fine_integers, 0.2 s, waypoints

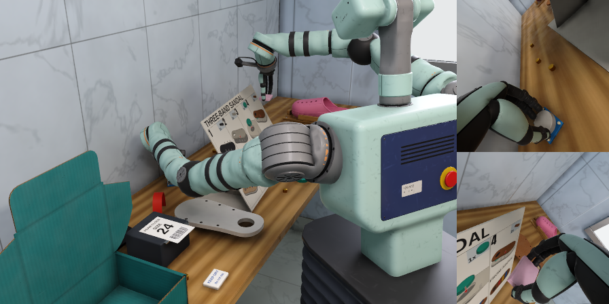R 651 -27 267, 0 0 -100, 75 -66 0, 41, tips 13 11 105, 20 64 105, 6 64 105. L 686 301 28, 0 0 -100, -86 51 0, 24, tips 12 -20 106, 21 -58 106, 6 -55 106. Base. Camera -626 674 695, 84 -37 -40, -41 -91 -2
65066,-2699,26699,-28620,-12870,23,4105,1316,1056,10458,1996,6445,10540,569,6396,10527,68623,30118,2829,15468,-27325,27,2397,1224,-1968,10561,2119,-5751,10635,581,-5499,10623,0,0,0

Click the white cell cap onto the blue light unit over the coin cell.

64946,-2728,26810,-28624,-12870,3,2654,1316,2144,10361,1906,6084,10514,525,5807,10397,68524,30139,3117,15468,-27340,39,1893,1224,-2440,10514,2015,-5333,10580,577,-5431,10613,-8,21,1
